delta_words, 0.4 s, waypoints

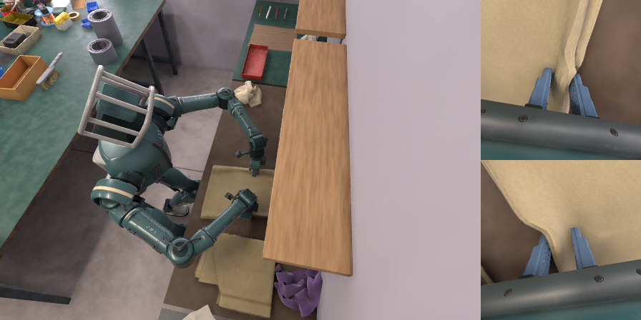R 33 1134 429, 3 99 13, 18 -14 97, 29. L 71 1134 634, -3 99 -14, 18 14 97, 26. Base. Camera 1929, 0 85 53, 100 0 0

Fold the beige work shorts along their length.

R down 2 away 3 tipaway 0 close 5 L down 2 near 3 tipaway 1 close 6 B500500500
